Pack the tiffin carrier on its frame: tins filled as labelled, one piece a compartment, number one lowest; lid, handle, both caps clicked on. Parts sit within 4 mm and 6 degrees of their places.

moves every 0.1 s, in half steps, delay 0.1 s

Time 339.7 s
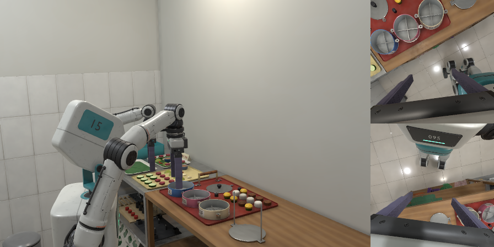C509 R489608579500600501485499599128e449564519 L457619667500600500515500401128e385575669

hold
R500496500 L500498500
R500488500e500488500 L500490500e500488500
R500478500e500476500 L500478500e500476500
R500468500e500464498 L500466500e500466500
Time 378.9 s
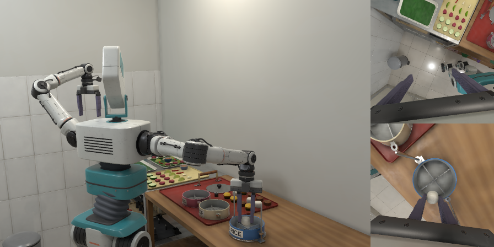C509 R559663605496599485597500474039e507577567 L361569767500600500587500451128e316525712

hold
hold
R500516500
R500536500
R500548500500498500500
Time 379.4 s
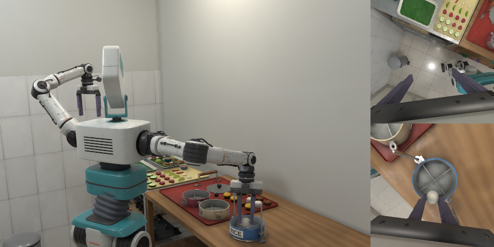C509 R559667605496599485597500474039e509578568 L361569767500600500587500451128e316525712

R500550500e513508508
R500540500e509510505
R500528502e506508503
R500514500
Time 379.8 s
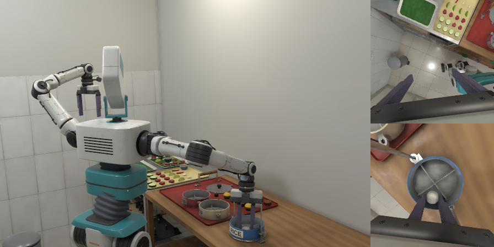C509 R559675605496599485597500475039e511579569 L361569767500600500587500451128e316526712

hold
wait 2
R502502500500500500504
hold
hold
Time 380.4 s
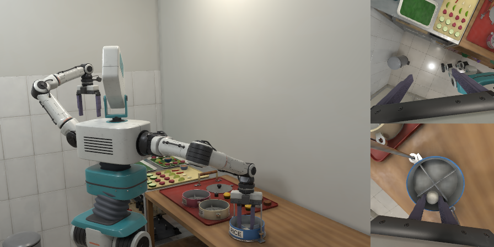C509 R559676605496599485597500475039e511579569 L361569767500600500587500451128e316526712

hold
R500488502
R500470504
R502450504
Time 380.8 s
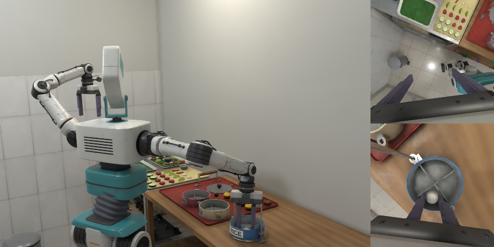C509 R560673606496599485597500475043e511579569 L361569767500600500587500451128e316526712

R503436506
R504434517e496498498
R506444533500502500500e509504505
R513460558504502500500e528506517
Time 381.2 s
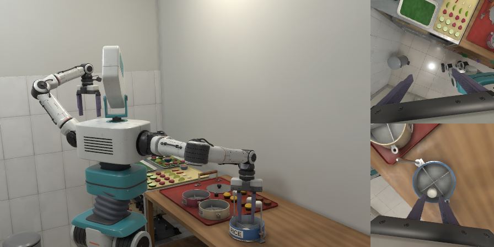C509 R560661608496599485597500475043e509578568 L361569767500600500587500451128e316525712

R520478585506502499500e545510529
R524492601508504497500e554514538
R524500605510504497500
R526502606510504497500
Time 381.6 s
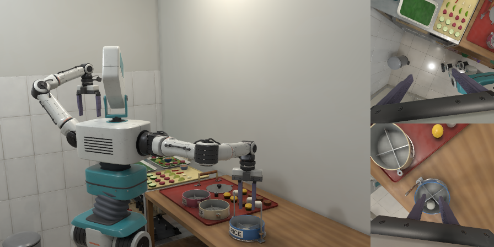C509 R565657630497600492596500472043e521580577 L361569767500600500587500451128e316525712

R526506606511504495500
R524510607511504495500
R524510605511504495500
R526510606511504495500
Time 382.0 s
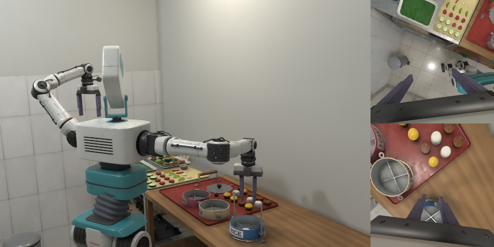C509 R571659654500600499595500469043e533583590 L361569767500600500587500451128e316525712

R526512604513504495500
R524514603513504495500
R524516603511506495500
R524518603511504495500
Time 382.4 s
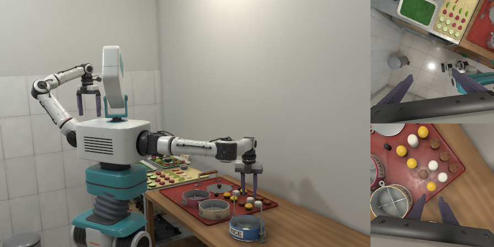C509 R575661674502600506594500466043e539585601 L361569767500600500587500451128e316525712

R524518601511504495500e526506571
R524518589511504495500
R520516575
R512518552504500498500
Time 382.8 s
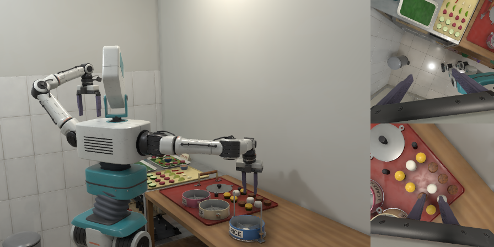C509 R581666696505599513593500463043e545587621 L361569767500600500587500451128e316525712

R508514533
R506510517
R501504506
hold
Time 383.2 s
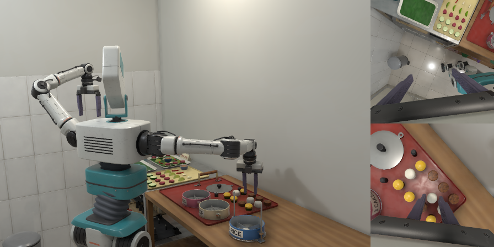C509 R582668701505599514593500463043e546589626 L361569767500600500587500451128e316525712

hold
hold
hold
R502512498500502500505
R502526496
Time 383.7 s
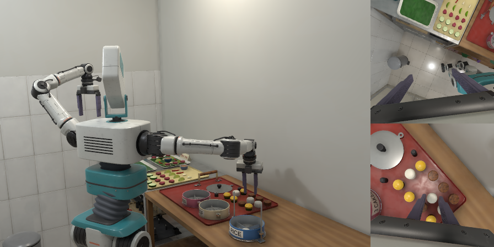C509 R582668701506599514593500463043e546589625 L361569767500600500587500451128e316525712

R500536498
R500540500
R500534500
R500522500
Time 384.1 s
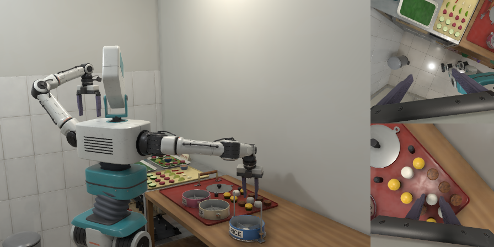C509 R582675701505599514593500463048e546591626 L361569767500600500587500451128e316525712

R500510500
hold
hold
R500500500500500500491
hold
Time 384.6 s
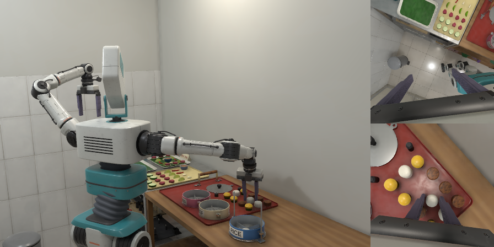C509 R582678701506599514593500463048e546592627 L361569767500600500587500451128e316525712

hold
hold
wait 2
R500478498
R499454494
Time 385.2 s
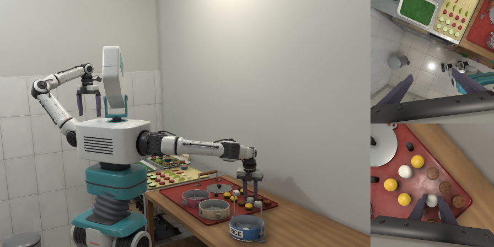C509 R582678701506599514593500463039e546592627 L361569767500600500587500451128e316525712

R493436473500498500500
R488430448500496500500
R483440423500494500500
R478456409
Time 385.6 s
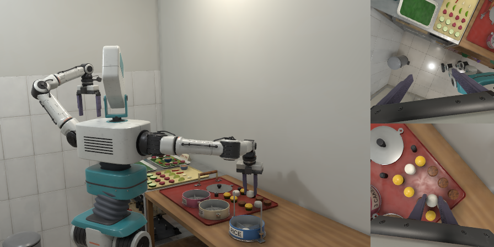C509 R581666695506599514593500464039e545588618 L361569767500600500587500451128e316525712

R478472399500496502500
R476484397500494502500
R474492396500494502500
R476496397500494502500e449490418
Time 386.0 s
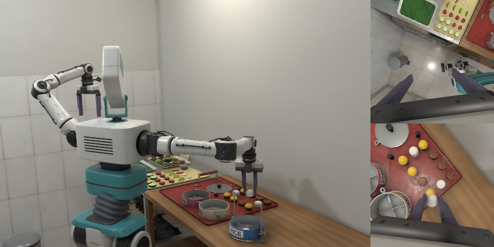C509 R575658671505599515595500468039e534583593 L361569767500600500587500451128e316525712

R476502397500494502500e442490425
R476506397500496502500e438492428
R476508399498496500500e433492434
R477512405498494500500e440492447
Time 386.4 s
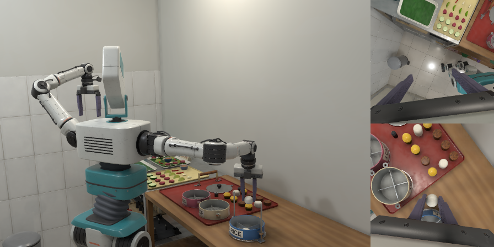C509 R571659651504599515596500471039e524581580 L361569767500600500587500451128e316525712

R481514417
R486514434500498502500
R489514454
R495512473
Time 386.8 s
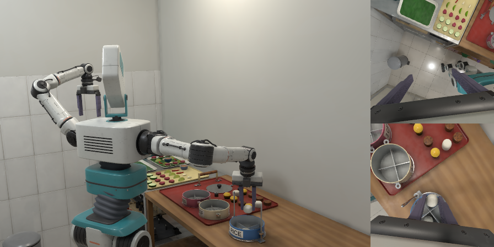C509 R566662631504599515597500474039e511579569 L361569767500600500587500451128e316525712

R497508488
R500502496
hold
hold
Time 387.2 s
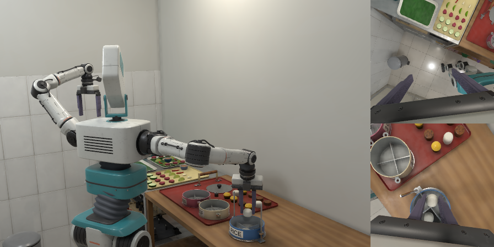C509 R566663629504599515597500474039e510579569 L361569767500600500587500451128e316525712

hold
R500516500
R500534500
R500546498e506510503
R500550500
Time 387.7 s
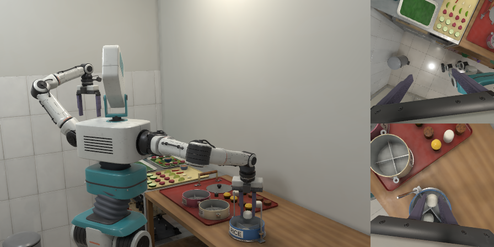C509 R566667629504599515597500474039e511579569 L361569767500600500587500451128e316525712

R500542500
R500528500
R500514500
hold
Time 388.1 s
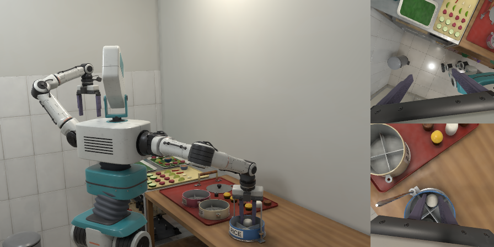C509 R566676628503599515597500474039e513581571 L361569767500600500587500451128e316525712

hold
R500500500500500500503
hold
R500490498
R500470496
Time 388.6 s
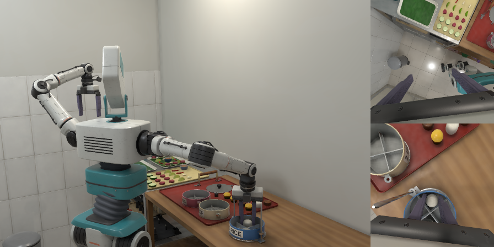C509 R566676628504599515597500474040e513581571 L361569767500600500587500451128e316525712

R498450496
R497436494e479496488
R498434498e483498490
R499442508e493498495
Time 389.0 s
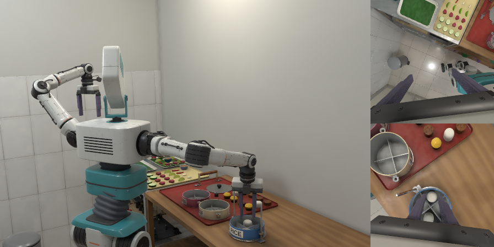C509 R565664627504599515597500474042e510579569 L361569767500600500587500451128e316526712

R500456536500508500500
R502470573500520500500
R503482595500528500500
R504492603500532500500
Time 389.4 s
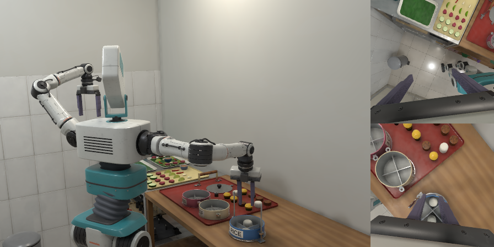C509 R566655638506599515594500465042e512579570 L361569767500600500587500451128e316525712

R504498605500534500500e568514558
R504500605500534500500e567518566
R504502603500536500500
R504506603500536500500
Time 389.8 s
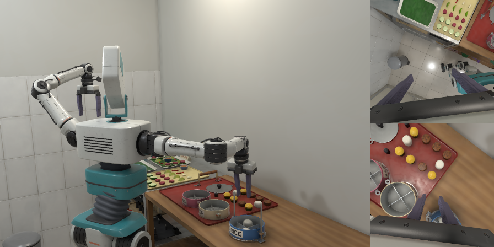C509 R566655664509599512580500439042e531582588 L361569767500600500587500451128e316526712

R504506605500536498500
R502508603500536498500
R502510603502536500500
R504512603502534500500
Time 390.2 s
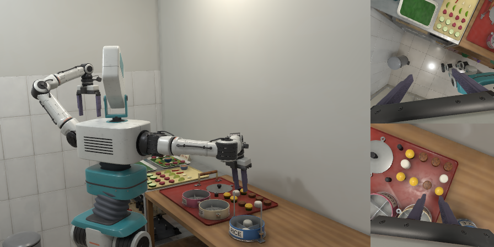C509 R567657684512599509563500422042e540585603 L361569767500600500587500451128e316525712

R504514603500534498500e528510604
R502516603500536498500e520508609
R504518601500536498500e510512606
R503522597500534498500e501516609
